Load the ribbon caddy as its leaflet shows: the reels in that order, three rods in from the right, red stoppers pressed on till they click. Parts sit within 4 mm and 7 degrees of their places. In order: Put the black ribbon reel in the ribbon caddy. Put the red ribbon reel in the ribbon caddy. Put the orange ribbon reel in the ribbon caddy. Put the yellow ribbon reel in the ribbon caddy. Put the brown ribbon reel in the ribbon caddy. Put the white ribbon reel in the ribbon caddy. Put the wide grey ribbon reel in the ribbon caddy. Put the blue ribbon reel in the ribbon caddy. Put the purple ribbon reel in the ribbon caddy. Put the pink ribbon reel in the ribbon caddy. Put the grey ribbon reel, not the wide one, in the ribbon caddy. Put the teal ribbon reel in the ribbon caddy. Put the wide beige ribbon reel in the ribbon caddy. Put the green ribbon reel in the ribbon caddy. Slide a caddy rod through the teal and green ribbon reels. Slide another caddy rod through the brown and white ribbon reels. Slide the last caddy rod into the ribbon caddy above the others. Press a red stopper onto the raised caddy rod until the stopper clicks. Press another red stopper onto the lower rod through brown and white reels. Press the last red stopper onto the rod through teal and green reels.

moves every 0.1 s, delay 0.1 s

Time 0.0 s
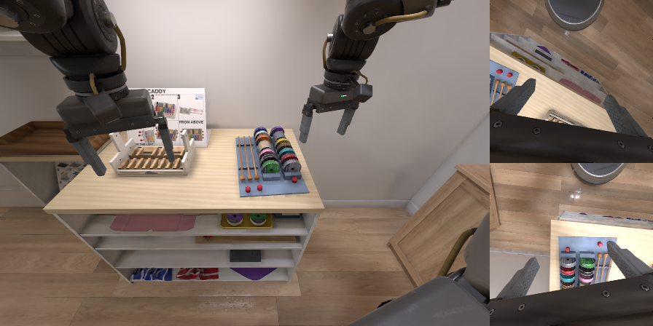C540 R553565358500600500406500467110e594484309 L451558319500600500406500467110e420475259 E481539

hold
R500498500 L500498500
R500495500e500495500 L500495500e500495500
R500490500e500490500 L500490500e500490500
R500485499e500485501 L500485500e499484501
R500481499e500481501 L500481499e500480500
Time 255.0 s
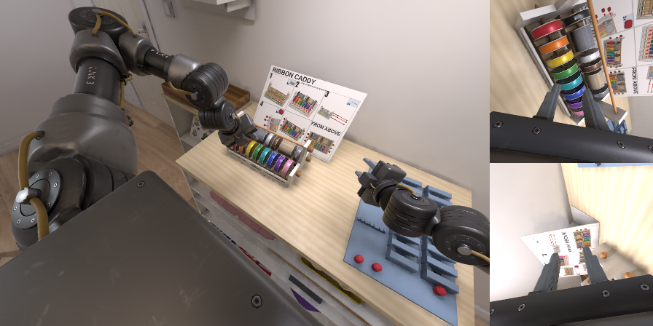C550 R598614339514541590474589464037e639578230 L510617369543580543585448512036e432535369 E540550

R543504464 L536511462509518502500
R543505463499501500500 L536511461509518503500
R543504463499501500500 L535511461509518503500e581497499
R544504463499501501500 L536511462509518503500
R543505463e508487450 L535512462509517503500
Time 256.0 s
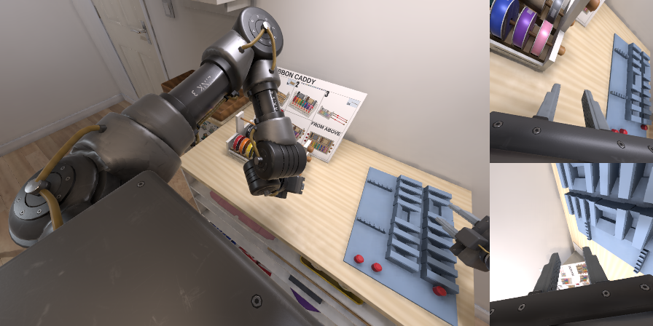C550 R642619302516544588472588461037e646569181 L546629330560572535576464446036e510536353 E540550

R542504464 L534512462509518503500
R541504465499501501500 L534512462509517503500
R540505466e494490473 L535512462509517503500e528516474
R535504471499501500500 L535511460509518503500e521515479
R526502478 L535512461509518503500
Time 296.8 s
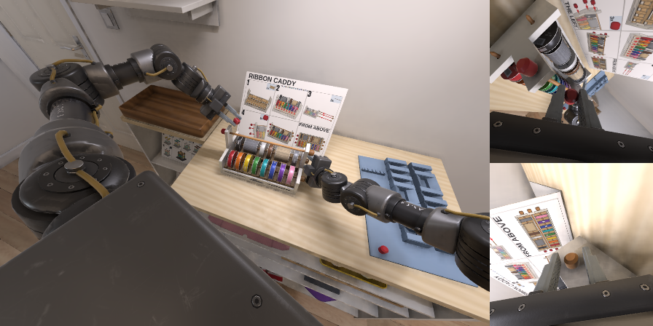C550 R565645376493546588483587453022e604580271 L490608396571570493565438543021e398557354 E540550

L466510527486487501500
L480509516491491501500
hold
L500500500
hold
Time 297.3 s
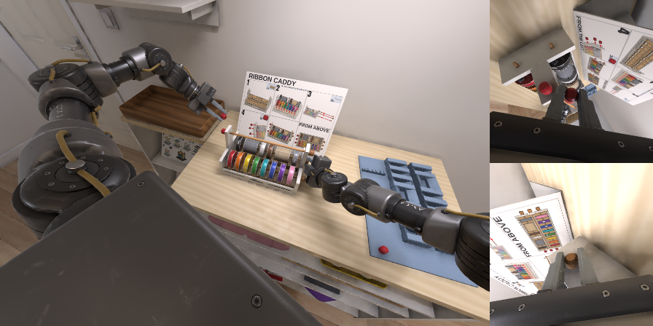C550 R565645376493546588483587453021e604580270 L481611403572569493559445559021e398557354 E540550

hold
L493512506495495501500
L486524512489489501500
L487536512485486501500
L491543507485486501500
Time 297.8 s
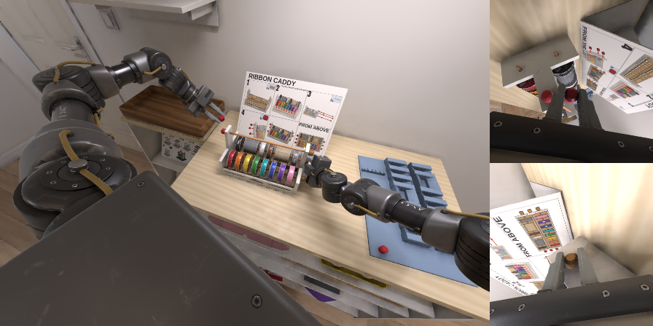C550 R565645376493546588483587453021e604580270 L477619406572569492552454572021e399560355 E540550

L496550503486486501500e506514503
L499553501487486501500e507516503
L502549499489488501500
L505540498491491501500
L510524497495494500500
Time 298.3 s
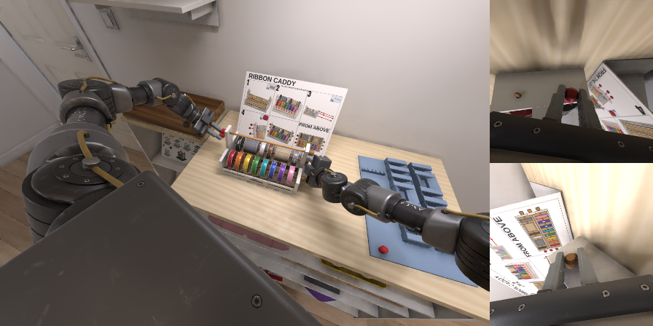C550 R565645376493546588483587453021e604580270 L477642407572569492537471589021e403566356 E540550

L514510495
L510502496
L505500498
hold
hold
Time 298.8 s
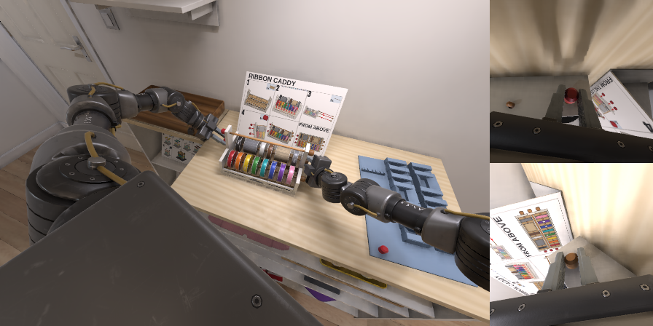C550 R565645376493546588483587453021e604580270 L481646406573568493533474591021e405570357 E540550

R499500500 L504498498
L507498497499501500500
L509498496
L509499496
R499500501 L509500496
R498500501 L508500497
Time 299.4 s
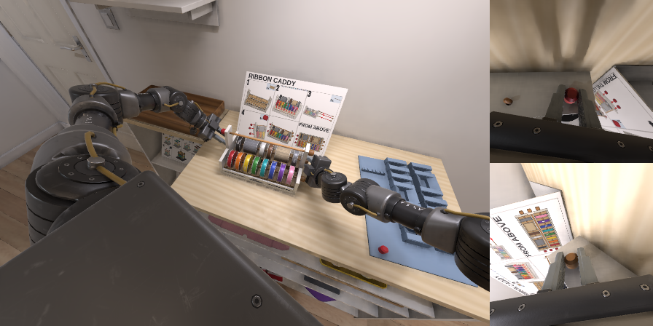C550 R565645376493546588483587453021e604580271 L484646404573568492534475591021e406570357 E540550

L505500498
L503500499500500500500
hold
hold
R499500500 L500500500
R500500500 L498500500
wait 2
R501500500500500500515 L498500501500500500514
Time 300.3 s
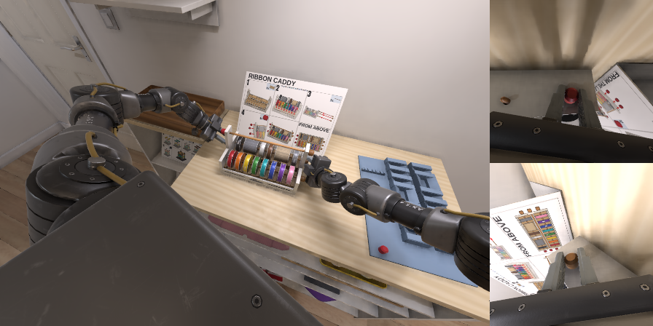C550 R565645376493546588483587453021e604580271 L485646404573568492534475591021e406571357 E540550

Re500497501 L498500501500500501513
hold
hold
hold
R500500499
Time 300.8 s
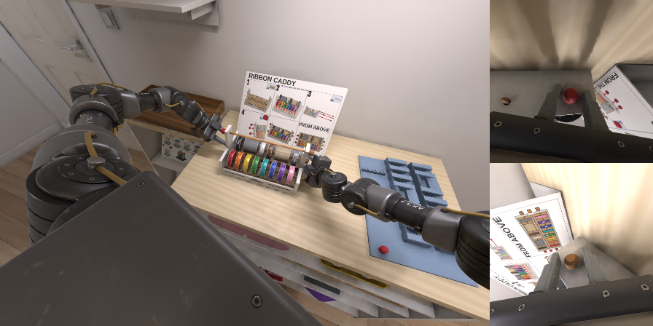C550 R565645376493546588483587453036e604579271 L485646404572569492534475591034e406570357 E540550

R506500497 L495500501
R516500494 L485500505
R525497491 L476496508
R528492489 L474489509
R528484485e526482485 L480475507500500499503
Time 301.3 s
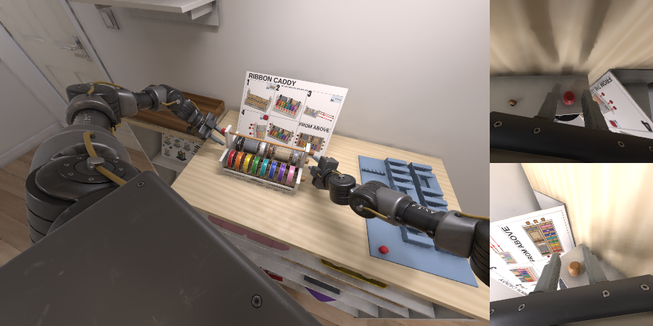C550 R573644373493546588483587453036e610578267 L477644406572569492534475591034e404569356 E540550

R527476478e531475481 L490458504
R529476468e535475475 L498446500
R533484460e538480466 L502441498
R537492455e537486461 L509443492
R538497453e537497452 L519449484
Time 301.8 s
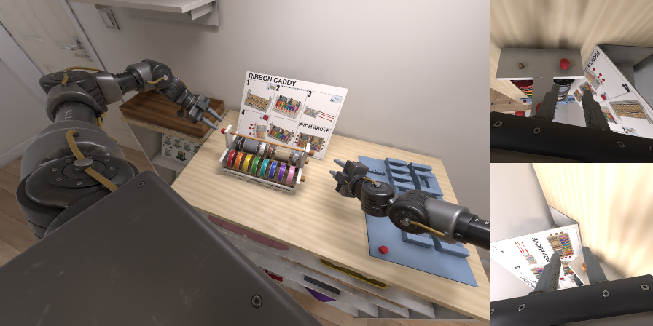C550 R587635359493546588483587453036e624568257 L475621407573568493533474591037e399561355 E540550

R539498453e535502447 L530460475
R539499453e531502446 L538473467
R538499454e526496449 L543486463
R538500454e523499445 L544495462500500500500
R538499454e520501441 L545502461501501500500
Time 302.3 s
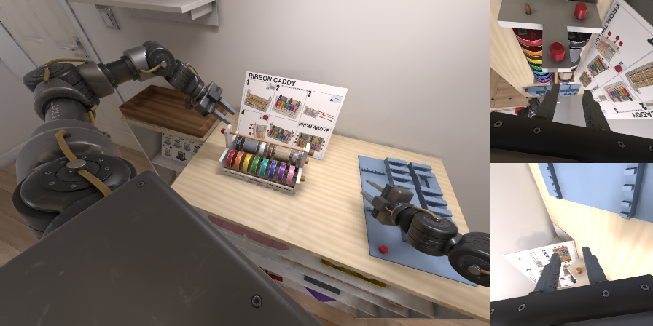C550 R608634333493546588483587453036e642567226 L494607391572569493534475591037e397557354 E540550

R539499453e516500442 L545505460502502500500
R539499453e512496445 L546507460506506500500
R539499453e509492446 L545507461513512500500
R538499454e505497444 L544507462518517501500
R538499454e502498444 L544508462520519501500
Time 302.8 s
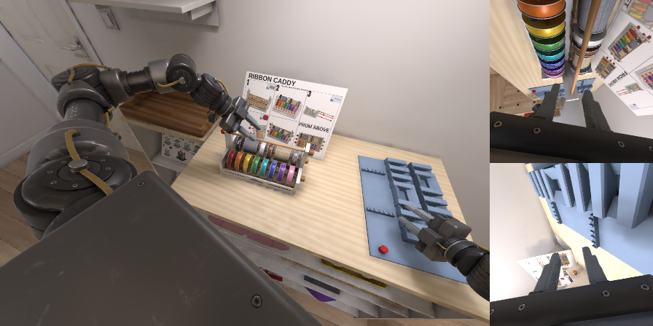C550 R626634311493546588483587453036e648566204 L515610373571570493544464582037e404560358 E540550

R538500454e499496449 L544508461520519501500e543507520
R539499453e497492453 L544508461521519501500
R539499453e495491456 L544506462521519501500
R539499454e493493458 L544507462520519502500
R537499455e492493462 L544507462520518502500
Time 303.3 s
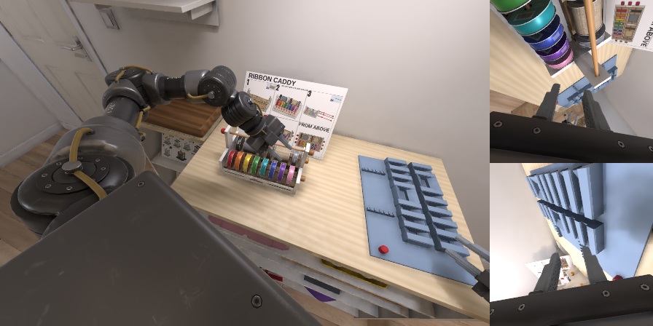C550 R646633288493546588483587453036e647563178 L537613354567574496567441546037e427565368 E540550

R536499456e492494468 L544507462520518501500
R531500462e492497473 L544508461521519501500
R524499471e493502480 L545507462521519501500
R515499483 L544507462520518501500
R507500492 L544507462520518502500
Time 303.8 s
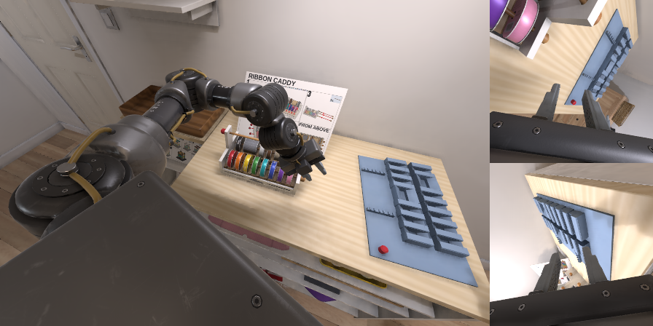C550 R661633269493546589483587453036e643561162 L560617334565576501576435499037e462567372 E540550

L544507462521519502500
L544507463521519501500
L545507462520518501500
L544506462519517501500
L544508462519517501500
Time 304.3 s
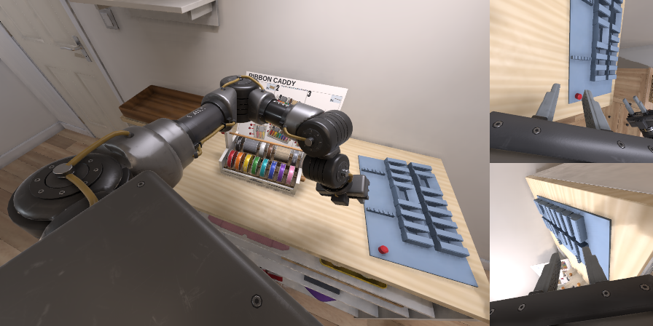C550 R662633268493546588483587453036e643561161 L585621313564576508568447449037e504566358 E540550

L543512463520518501500e551498462
L542518464521519501500e546500460
L540524466523521501500
L534531471524522501500
L526537478525523501500
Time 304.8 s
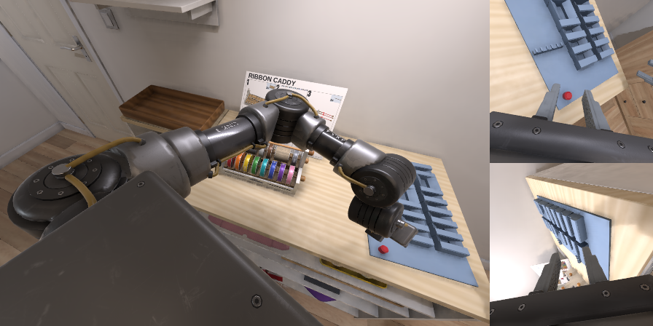C550 R662633268493546588483587453036e642561161 L605631295566574514545476414037e526568339 E540550

L516537487522520501500
L508532495517516501500
L502521499510510500500
L500510501
hold
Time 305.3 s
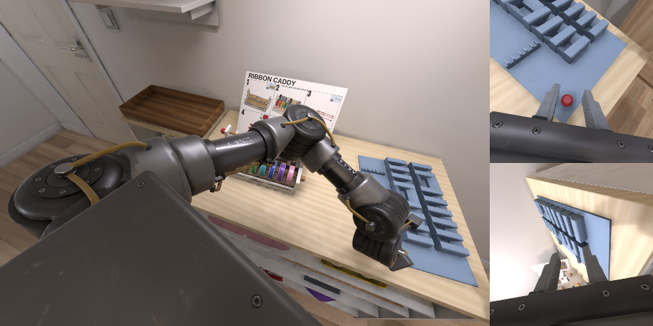C550 R662633268493546588483587453036e642561161 L610645291569570516523500403037e530571332 E540550

L499500501500500500500
hold
L500501500
L500508500
L499515501499501500500
L499518500
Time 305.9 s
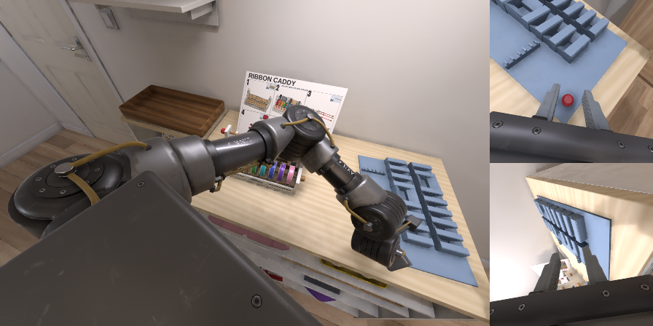C550 R662633268493546588483587453036e642561161 L610647292569571516522501403037e530573332 E540550

L499518501
L500513500
L500509500
L499504499
hold
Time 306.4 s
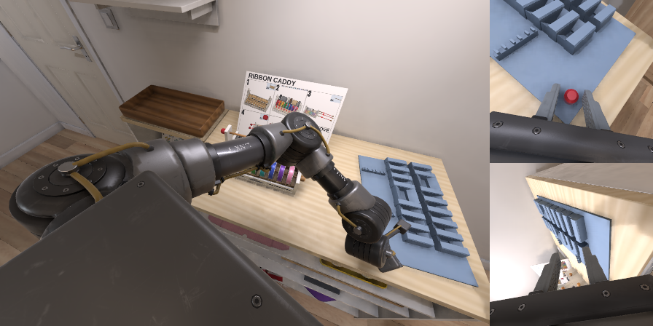C550 R662633268493546588483587453036e642561161 L610653292569571515522500402037e529576332 E540550

hold
L500500500500500500475
hold
L500500500
hold
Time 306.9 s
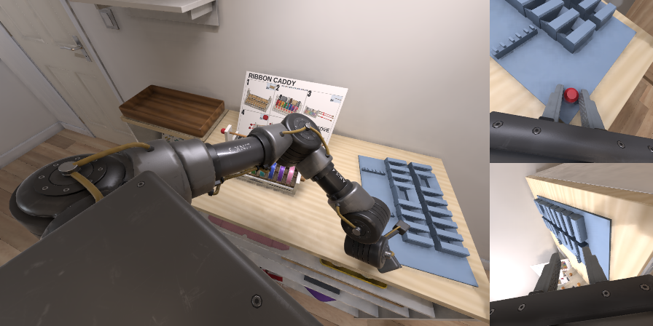C550 R662633268493546588483587453036e642561161 L610654292569571515522500402022e529576331 E540550

hold
hold
R498500501
R491501508
R481502516 L500498500
R469504527 L500488500
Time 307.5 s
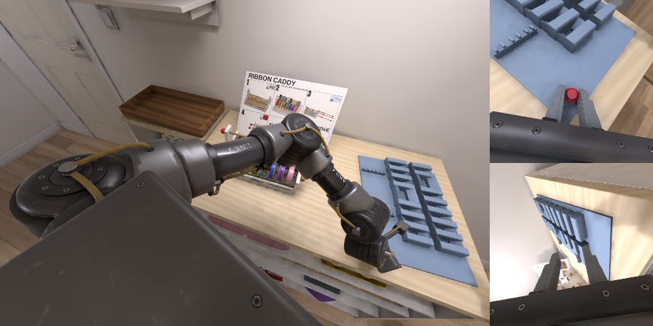C550 R660633270493546588483587453036e643562162 L610654292569571515522500402021e529576332 E540550

R461505534 L499478501499499500500
R456505538 L498471501496496500500e501484504
R454505538 L497468502493493501500e500485505
R455505538 L493467504489490501500
R455506538e505512540 L488469507487487501500
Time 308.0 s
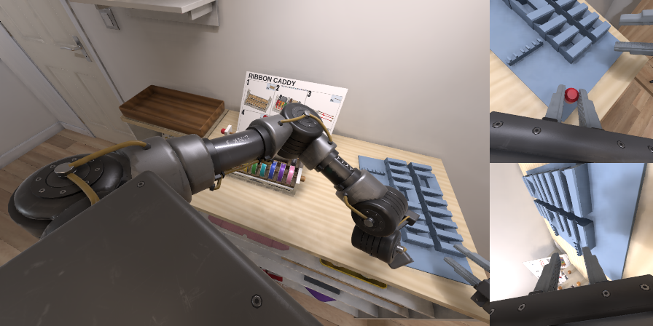C550 R637636289493546588483587453036e646567177 L608640293567572514530491405021e529570335 E540550

R454505539e504512544 L482473513486486501500
R454505539e501515545 L476477516485486501500
R455505539e498517546 L470482520485486502500
R455505539e495517549 L464485523486485502500
R454505538e493516548 L458490527486485501500
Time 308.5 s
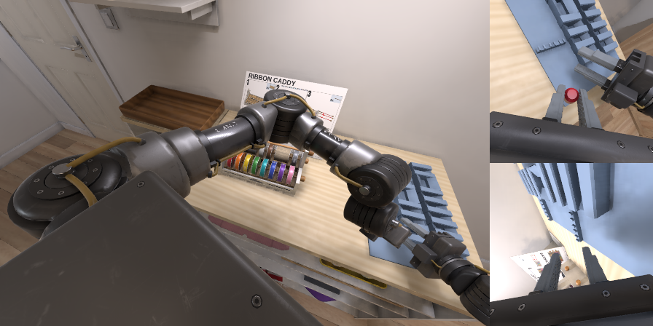C550 R616639307493546588483587453036e647573195 L597629300563577511550471418021e522567343 E540550

R454506538e489517550 L454494530486486501500e461491535
R455505539e486517550 L452498532485486501500e454487536
R455505539e482516550 L452500532485486502500e451491535
R454506538e479516550 L452501530485486502500e445500531
R455505538e476515549 L454501529485486501500e441504528
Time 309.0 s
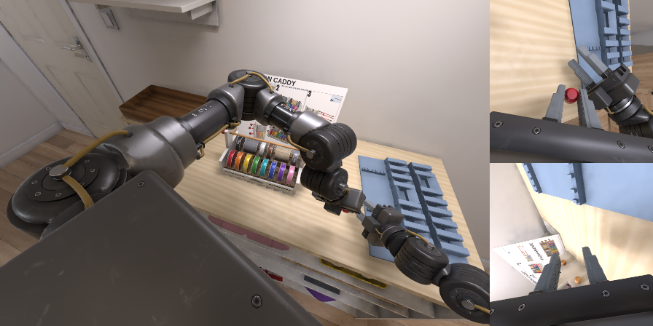C550 R591642329493546588483587453036e639583225 L572627316559580507570453446021e497563362 E540550

R455505538e473514547 L454501529485486501500
R455505538e470513546 L454501530485486501500e432509520
R457505536e468512542 L454500529485487501500e430510515
R459505533e468511537 L453501530485486501500
R467503525e474508528 L454500529485486501500
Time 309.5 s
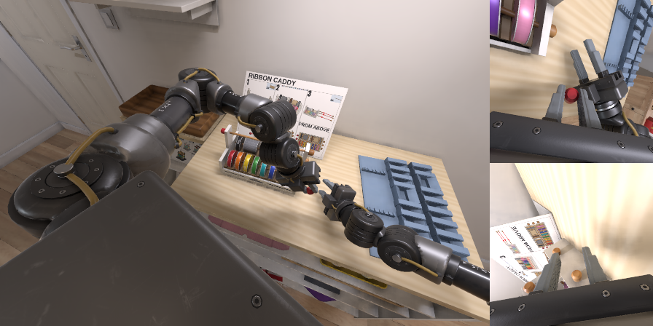C550 R569645348493546588483587453036e623590248 L549627331557582500580444478021e463567371 E540550

R475501516 L455500529485486501500
R483500509 L455500529485486501500
R487500505 L455500529485486501500
R489500503 L455500529485486501500
R489500503 L454500530485486501500
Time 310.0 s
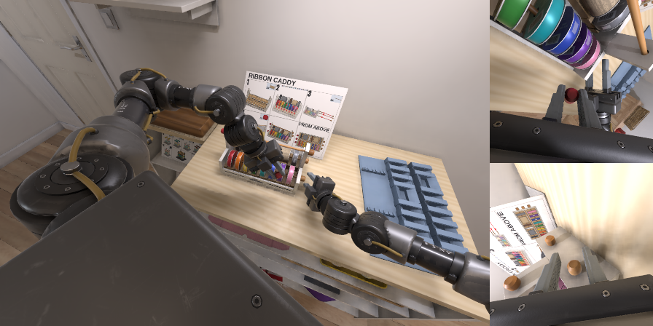C550 R560645353493546588483587453036e616592254 L526627346557582492582444514021e427566368 E540550

R492500503 L455499530486486501500
R494500502500500500476 L455500530486486501500
R496499501 L456500529485487501500
L455500529485486501500
L454499530486486502500
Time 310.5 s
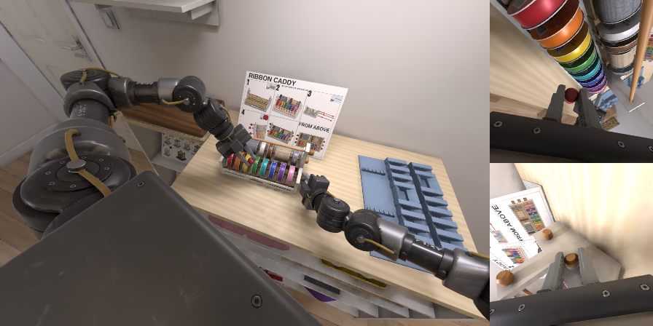C550 R557645354493546588483587453021e614593256 L505627360558580486576452543021e407562359 E540550

L454500530486487502500
L453501531487488501500
L453503531487488501500
R500500500 L455506530487487501500
L461508527487487501500
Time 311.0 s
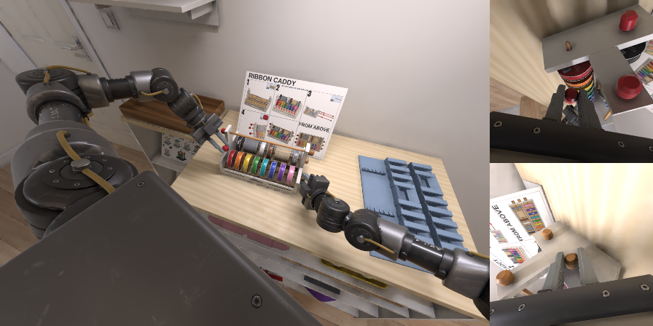C550 R557645354493546588483587453021e614593256 L481627376560577480564467569021e393558350 E540550

L476506516492492501500
L490503506
hold
L501499500500499500500
hold
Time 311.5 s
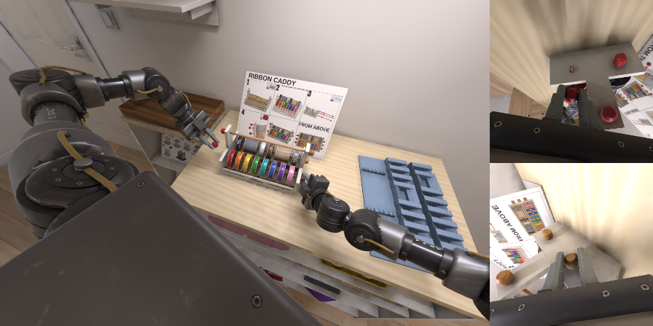C550 R557645354493546588483587453021e614593256 L473629381562576479558475578021e391557349 E540550

L500500500500500500500
L495504502497498500500
L487510508491492501500
L484518510487487501500
L488525508486486501500
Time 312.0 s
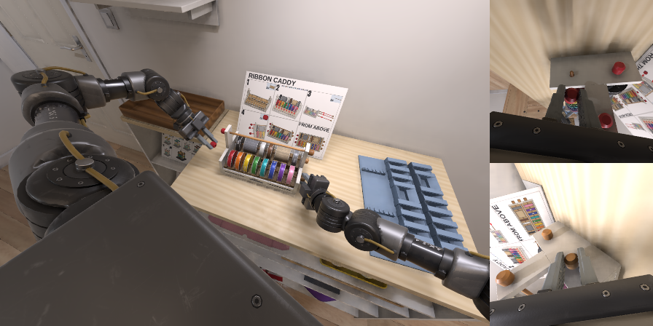C550 R557645354493546588483587453021e614593256 L469633384563574477549484586021e392558349 E540550

L496529503487487501500
L502531500489489501500
L507526497492492501500e508508506
L513514495496496500500
L513504495
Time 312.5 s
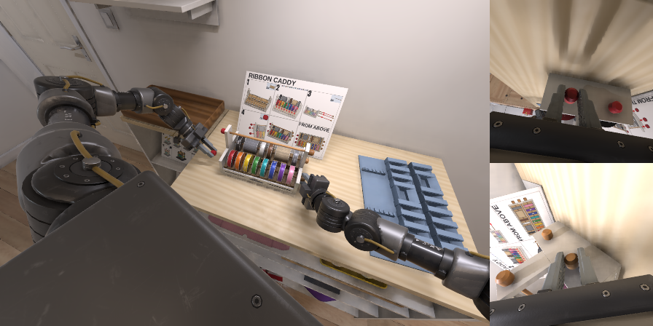C550 R557645354493546588483587453021e614593256 L470645384566571475535500594021e395562351 E540550

L507501497
hold
hold
hold
L504499498
R499500500 L507498496
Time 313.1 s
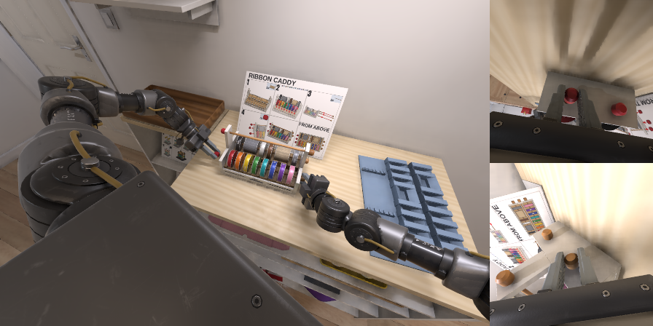C550 R557645354493546588483587453021e614593256 L473646383567571476535500594021e396563352 E540550

L509499495
L509499496
R498500501 L510500496
R497500501 L509500497
L505500498
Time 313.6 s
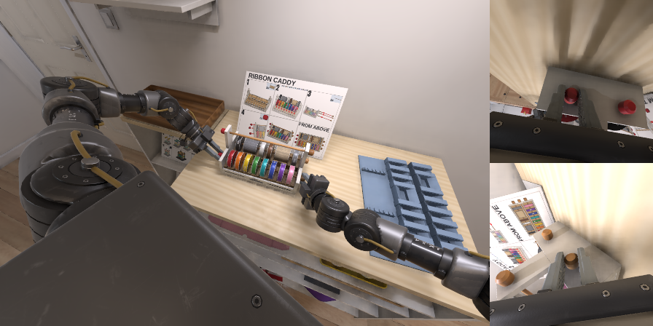C550 R557645354493546588483587453021e614593256 L477646381566571475535500594021e397563353 E540550

L502500499500500500500
L502500499
hold
hold
R498500500 L500500500
R500500500 L499500501
L498500501
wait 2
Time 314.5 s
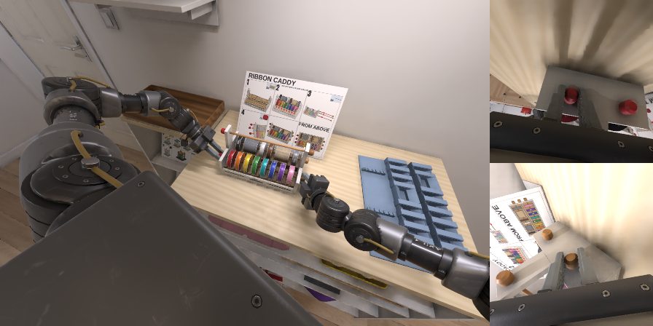C550 R557645354493546588483587453021e614593256 L477646381566571475535500594021e397564353 E540550

R500500500500499500515 L498500500500500500515
L498500500500500500513
hold
hold
hold
hold
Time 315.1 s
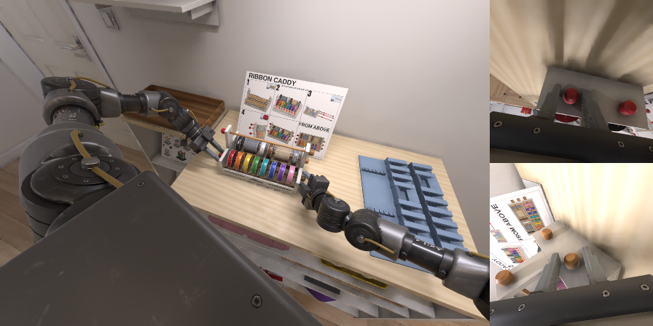C550 R557645354492546588483587453036e615593256 L477646381566571475535500594034e397564353 E540550

R505499498 L495499502
R514499494e510495493 L485498506
R523496491e517491488 L480488506
R529490489e522487484 L483470501
R527477488500500500540e524481484 L488454493500500500540
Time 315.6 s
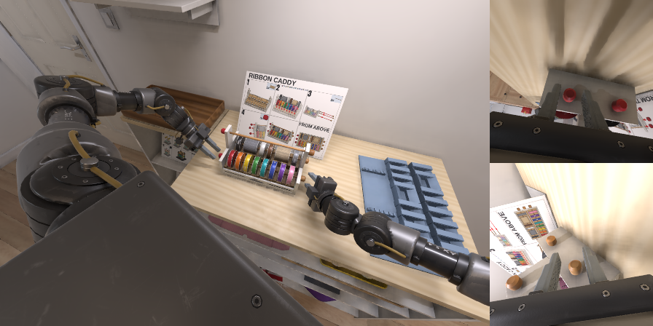C550 R565643351493546588483587453036e621590251 L471641383566571476534500594034e394561350 E540550

R519462487500500500540e523473487 L490447486500500500540
R514453486500500500540e522468489 L489447481500500500540
R513451484500500500540e522465487 L488448479500500500540
R515454482500500500540e521465485 L488450479500501500540
R515456482500500500536 L489451479499501500534
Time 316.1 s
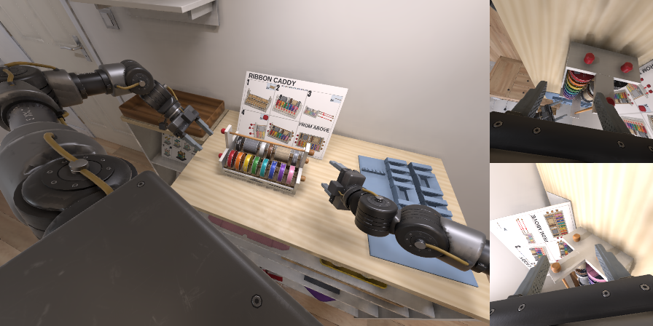C550 R573624344493546588483587453081e630578246 L466617375566571476534500594084e384553341 E540550

R514464484 L490459482
R511473489 L493469486
R506485494 L496482492
R502494498 L498492496
hold
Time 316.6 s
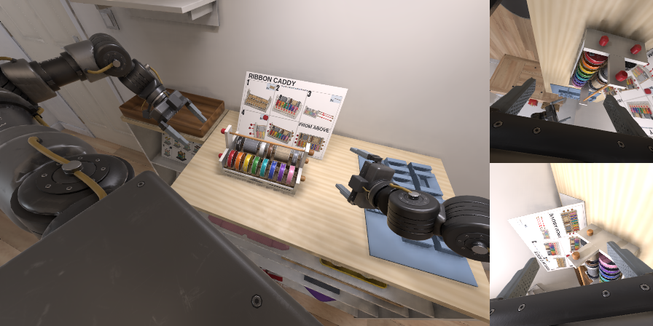C550 R578610338493546589483587453110e637565240 L461601368566571476534500594110e378548333 E540550

hold
hold
hold
hold
hold
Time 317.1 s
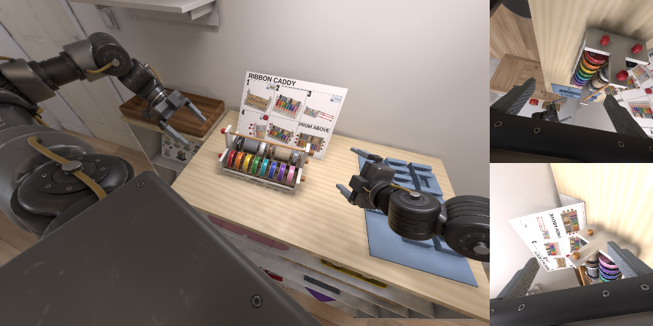C550 R578610338493546588483587453110e637565240 L461601368566571475535500594110e378548333 E540550

hold
hold
hold
hold
hold
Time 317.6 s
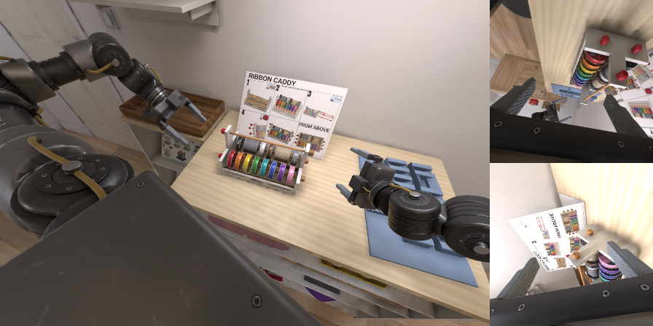C550 R578610338493546588483587453110e637565239 L461601368566571475535500594110e378548333 E540550

done
